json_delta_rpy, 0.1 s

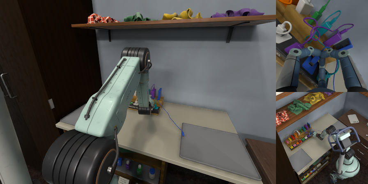R 711 71 89, 95 18 -26, 26 -92 28, 3, tips 0 -12 133, 2 2 132, -12 7 131. Base. Camera -150 -185 551, 85 35 -40, 38 -93 0

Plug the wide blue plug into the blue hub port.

{"arm": {"position": {"x": 0.3, "y": 0.3, "z": -0.5}, "grip": 0.00}}
